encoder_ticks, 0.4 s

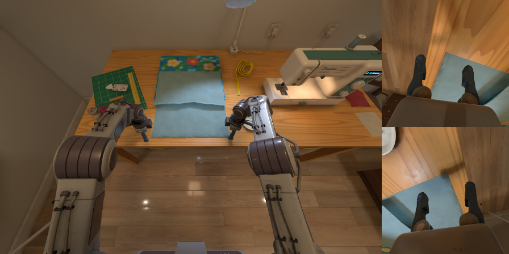R joints 107 -12 -36 54 -57 -44 -39, 506 -205 75, -4 0 -100, -99 12 4, 72. L joints 117 -6 -15 69 -25 -49 -69, 495 225 75, -5 0 -100, 100 7 -5, 72. Torso joints 554. Base. Head 0 63. Camera 223 0 667, 45 0 -89, 0 -100 0
3270,1912,1643,2658,1397,1548,1610,72,3376,1982,1875,2831,1764,1490,1260,72,554,0,0,2048,2048,2765

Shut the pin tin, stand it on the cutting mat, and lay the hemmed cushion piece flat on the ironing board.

3221,1928,1646,2589,1401,1541,1554,72,3311,1983,1886,2739,1768,1472,1245,72,554,0,0,2048,2049,2765
